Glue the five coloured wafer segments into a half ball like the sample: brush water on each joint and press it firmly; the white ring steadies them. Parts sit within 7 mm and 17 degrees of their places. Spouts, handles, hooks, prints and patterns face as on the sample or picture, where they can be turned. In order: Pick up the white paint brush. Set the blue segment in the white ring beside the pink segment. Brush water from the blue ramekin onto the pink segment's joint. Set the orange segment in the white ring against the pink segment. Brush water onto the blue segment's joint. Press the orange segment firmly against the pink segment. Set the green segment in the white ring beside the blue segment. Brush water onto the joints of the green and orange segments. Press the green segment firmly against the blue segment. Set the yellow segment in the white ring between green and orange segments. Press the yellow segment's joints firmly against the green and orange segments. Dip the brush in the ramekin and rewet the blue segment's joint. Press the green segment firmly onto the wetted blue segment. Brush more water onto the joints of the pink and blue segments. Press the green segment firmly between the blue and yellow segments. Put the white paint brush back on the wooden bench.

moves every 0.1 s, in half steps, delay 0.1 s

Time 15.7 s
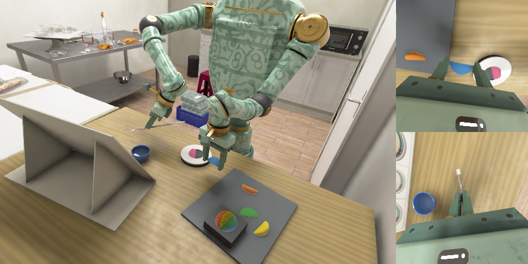C532 R457620443454589496491499600006e452535501 L519625400500600499437501577056e567592449

R497480465505424482500 L466500566500576500500e522510493
R496480466506424483500 L466500566503576499500
R496482469508424484500 L467502562503574499500
R495482471512424486500 L469504559500568500500
R497482472513424487500 L475514546500554500500
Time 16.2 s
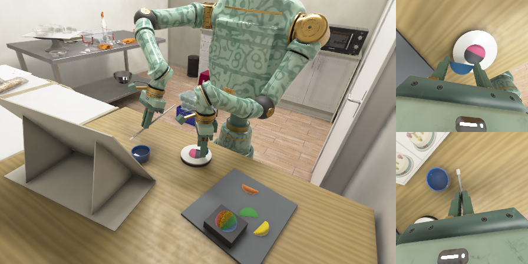C532 R456616435476595479433499575006e447531507 L511625415500600500494500600056e570593449

R496484473515424488500 L484520532502536501500
R496486473515422491500 L491522518502520501500e501504513
R496486476518424495500 L498518506e504504505
R496486476517426497500 L500510500e503502499
R497488479516432498500 Le502500501
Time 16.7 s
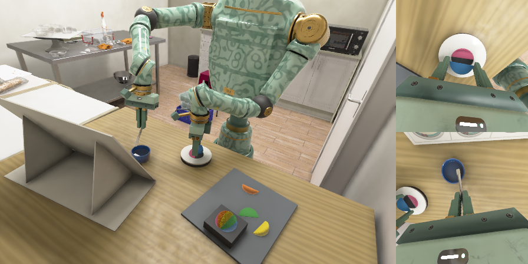C532 R455612428497599484401500515006e449529504 L507630421500600500518500598056e569594452

R497490486512448500500
R495494492508466503500
R498496496503484502500 L502500501
hold
R500500500500498500500
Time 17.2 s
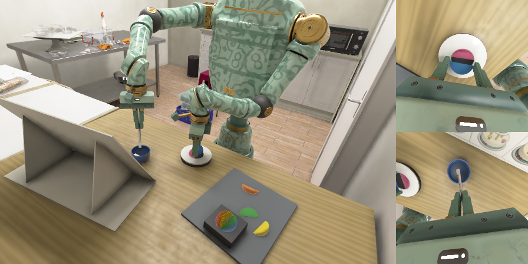C532 R454610425501600492402500481006e454529497 L507630421500600500517500598056e569594452

hold
hold
R502498501
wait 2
R502510501 L502502501500496500500
R502522501 L502508501500494500500e504502498
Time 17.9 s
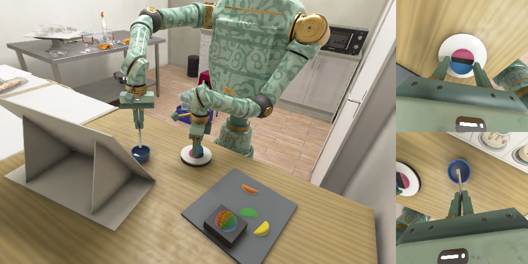C532 R454611425501600492402500480006e454530497 L508630421500600500516500599056e570594452

R502538501 L502514501500492500500e507502497
R502546501 L502516501498492499500e504502501
R503542499 L501512503
R502528501 L501506503
R500514500500500500500 L502502501
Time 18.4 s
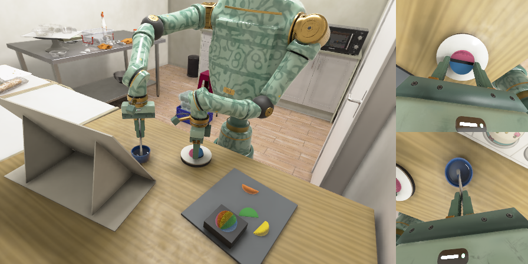C532 R454621425502600492402500480006e456536496 L508634421500600499511500599056e570594452

L500502500500500500514
L500500500
R502498501
hold
hold
hold
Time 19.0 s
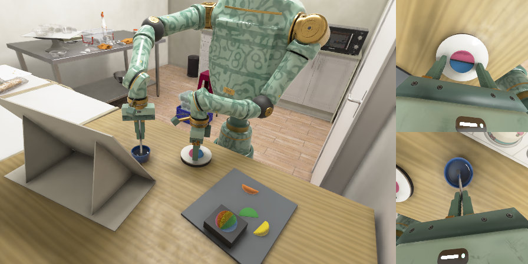C532 R454622425502600492402500480006e457537496 L508634421500600500511500599070e570594453

R500492500 L500490500
R502482501 L503480499
R504468501 L507468497500496500500
R509460501500502500500 L514462490502490501500
R528460501503506499500 L531466475502478501500
